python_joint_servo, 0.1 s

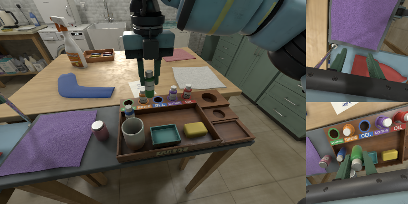R joints 146 15 -84 81 -71 104 -112, 523 -46 161, -1 0 -100, 1 -100 0, 29. L joints 144 59 -81 102 106 -113 -43, 481 341 149, -1 0 -100, -100 -1 1, 49. Torso joints 280. Base. Head -9 42. Camera 234 -13 337, 73 -11 -67, -15 -99 0
right.servo_j([2.540, 0.270, -1.460, 1.412, -1.244, 1.822, -1.949])
right.gripper.move(0.029)
left.servo_j([2.515, 1.038, -1.422, 1.775, 1.849, -1.965, -0.755])
left.gripper.move(0.049)
torso.move(0.280)
base.move(0.000, 0.000, 0.000)
head.move(-0.153, 0.734)

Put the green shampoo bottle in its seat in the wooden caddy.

right.servo_j([2.534, 0.149, -1.471, 1.238, -1.278, 1.822, -2.009])
right.gripper.move(0.026)
